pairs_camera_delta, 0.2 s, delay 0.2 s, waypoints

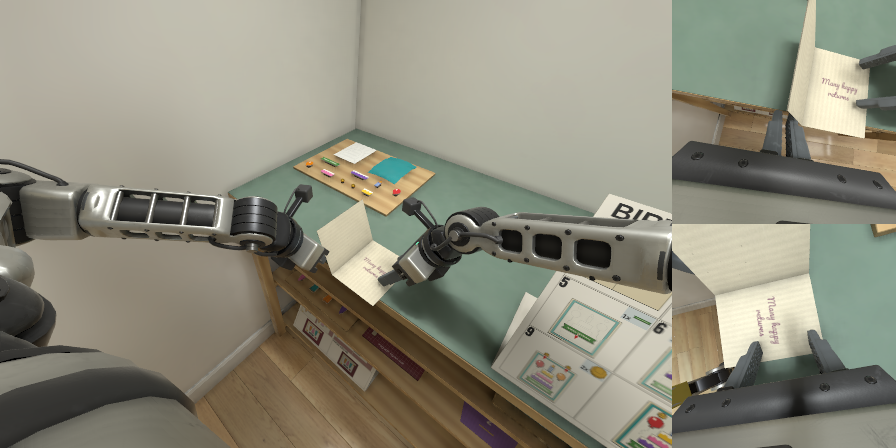R 121 94 582, -38 41 83, 67 -50 55, 62. L -35 66 581, 39 33 86, 73 46 -51, 7. Base. Head 30 42. Camera 1326, 0 -74 -67

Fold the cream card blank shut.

R: position x=+1 y=+5 z=+5 rotation rx=-0.2 ry=+0.5 rz=-0.3 | L: position x=+40 y=-16 z=-14 rotation rx=-8.0 ry=-2.4 rz=+2.9 grip=+2 | base forward=+0 left=+0 turn_left=+0.0 | head pan=-0.7 tilt=-0.6
